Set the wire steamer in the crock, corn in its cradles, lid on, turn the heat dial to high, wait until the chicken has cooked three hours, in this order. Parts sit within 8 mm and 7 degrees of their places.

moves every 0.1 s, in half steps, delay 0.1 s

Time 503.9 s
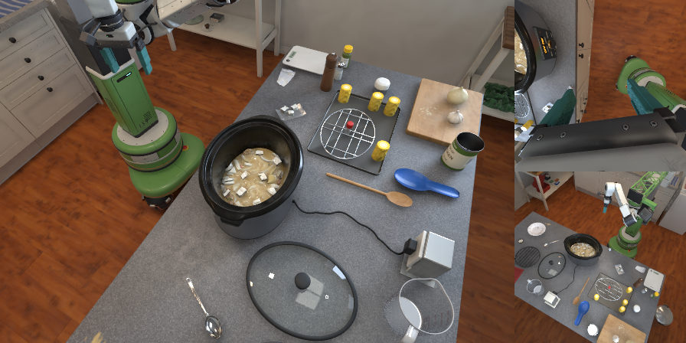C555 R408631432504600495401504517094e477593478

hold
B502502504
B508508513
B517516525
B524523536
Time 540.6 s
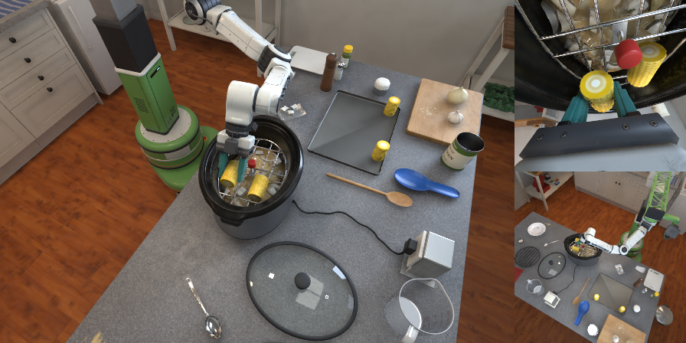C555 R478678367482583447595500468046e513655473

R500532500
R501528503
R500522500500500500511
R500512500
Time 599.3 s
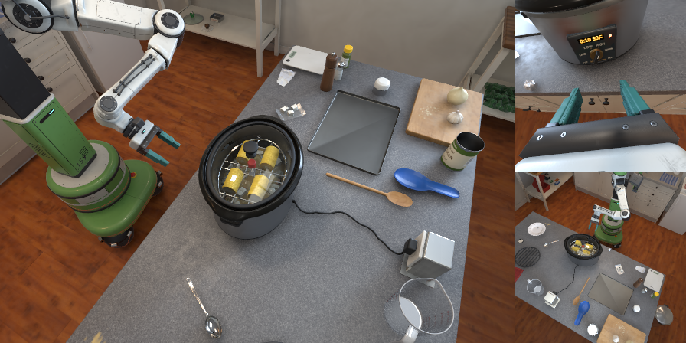C555 R426694402575562475468500405070e426629482

hold
hold
hold
hold
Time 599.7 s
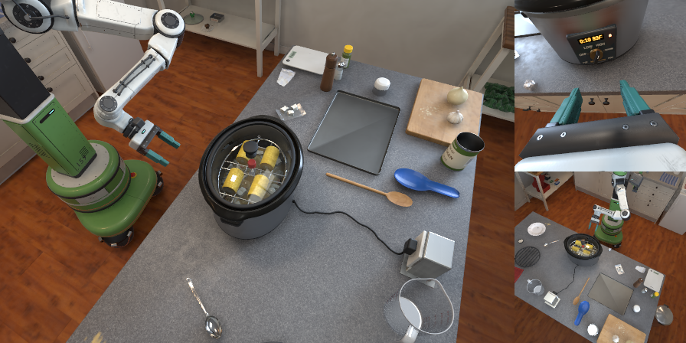C555 R426694402575562475468500405070e426629482

hold
hold
hold
hold
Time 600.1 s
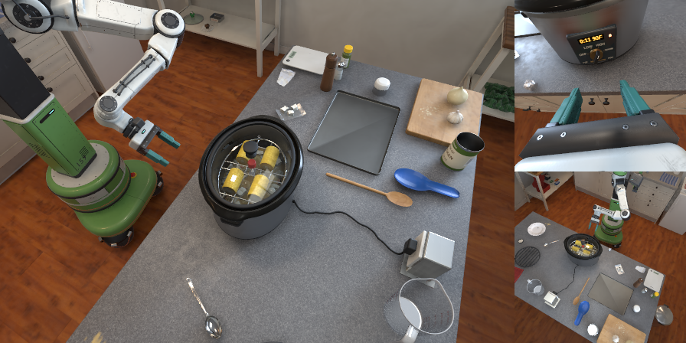C555 R426694402575562475468500405070e426629482

hold
hold
hold
hold
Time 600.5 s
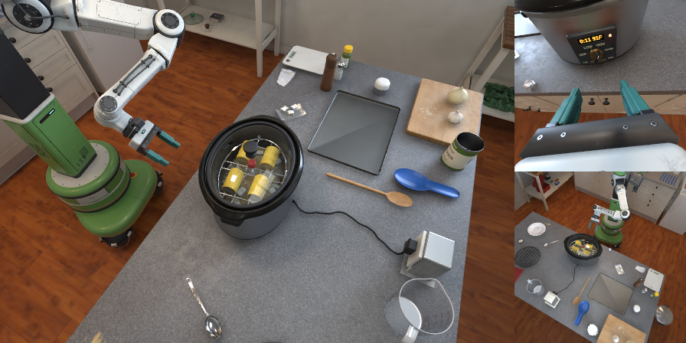C555 R426694402575562475468500405070e426629482

hold
hold
hold
hold
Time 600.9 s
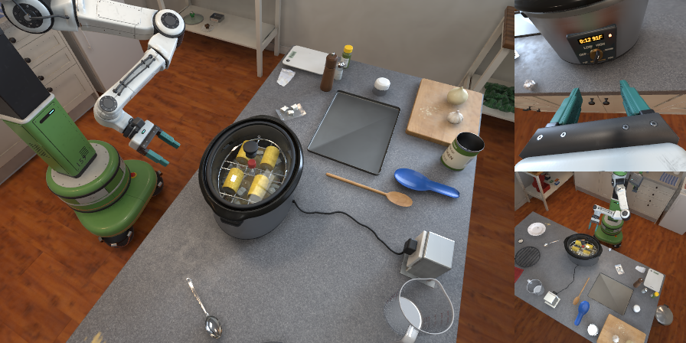C555 R426694402575562475468500405070e426629482

hold
hold
hold
hold
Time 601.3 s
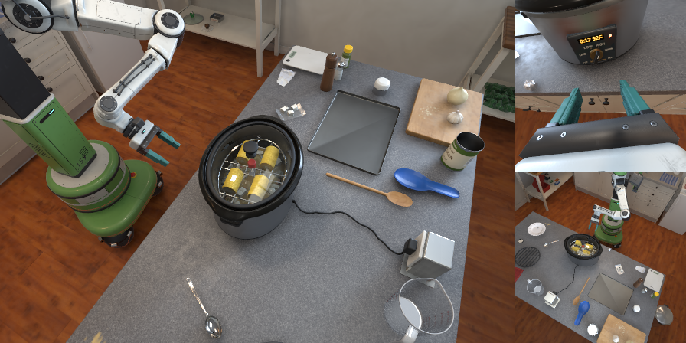C555 R426694402575562475468500405070e426629482

hold
hold
hold
hold
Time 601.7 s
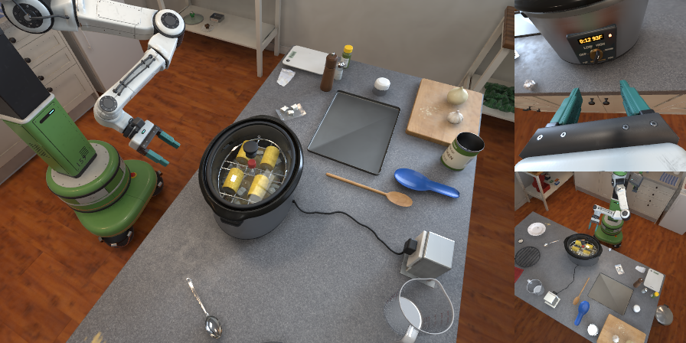C555 R426694402575562475468500405070e426629482

hold
hold
hold
hold
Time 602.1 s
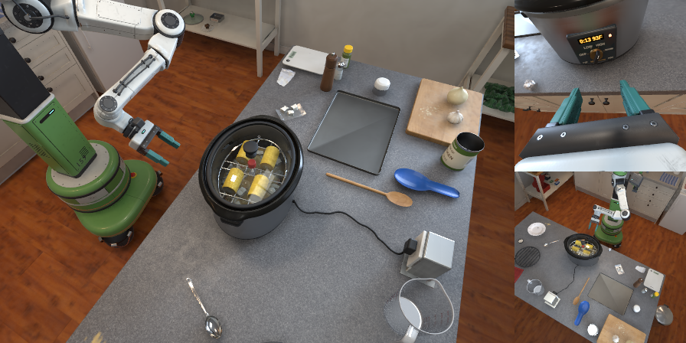C555 R426694402575562475468500405070e426629482

hold
hold
hold
hold
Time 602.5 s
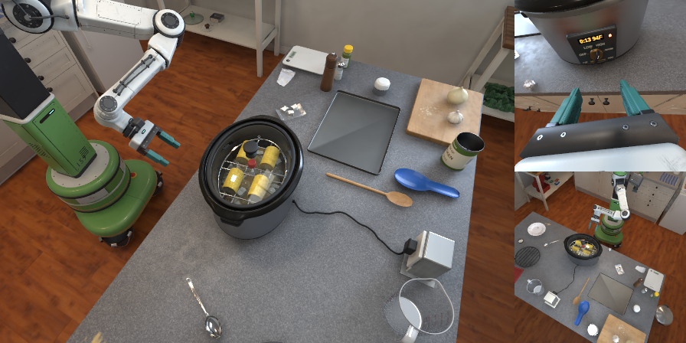C555 R426694402575562475468500405070e426629482

hold
hold
hold
hold
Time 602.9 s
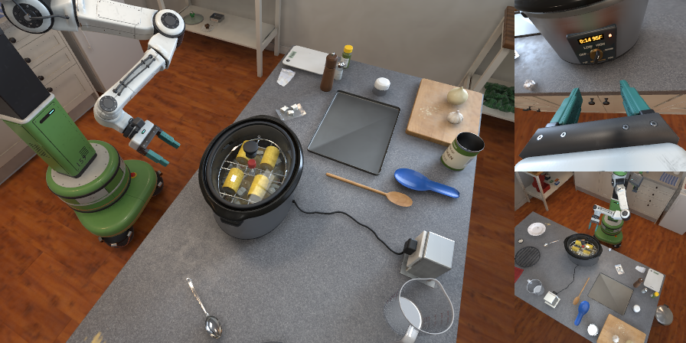C555 R426694402575562475468500405070e426629482

hold
hold
hold
hold
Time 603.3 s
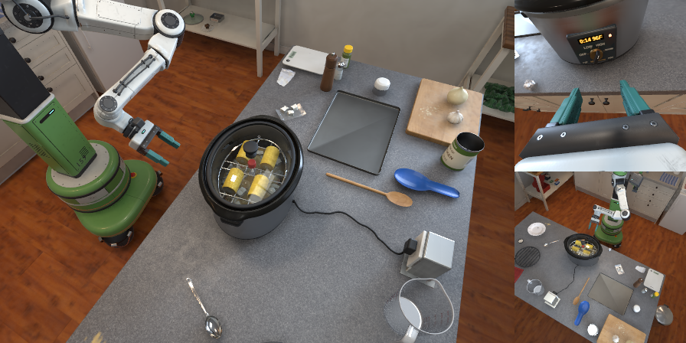C555 R426694402575562475468500405070e426629482

hold
hold
hold
hold
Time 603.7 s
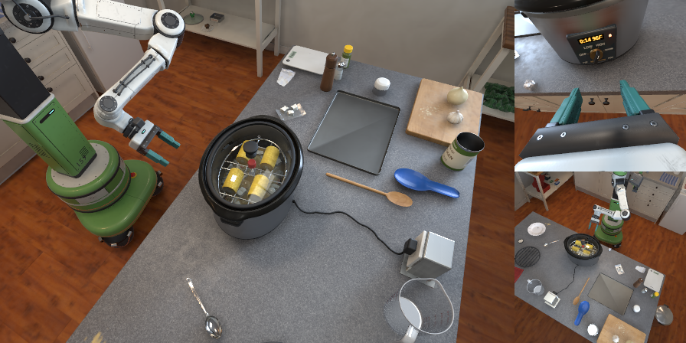C555 R426694402575562475468500405070e426629482

hold
hold
hold
hold
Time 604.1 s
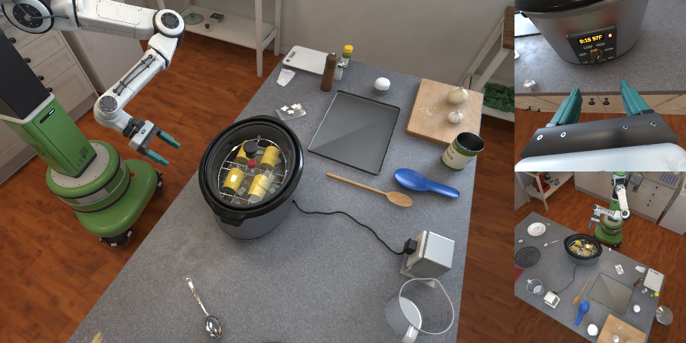C555 R426694402575562475468500405070e426629482

hold
hold
hold
hold
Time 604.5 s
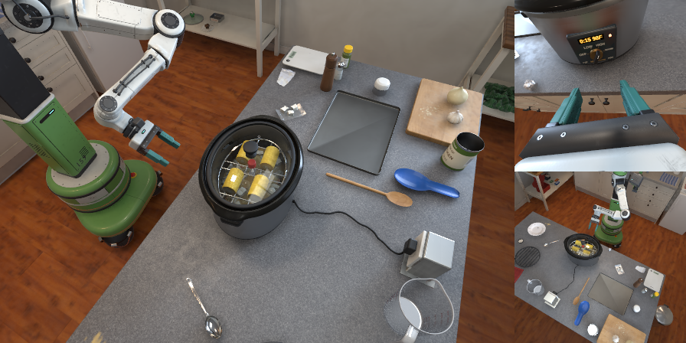C555 R426694402575562475468500405070e426629482

hold
hold
hold
hold
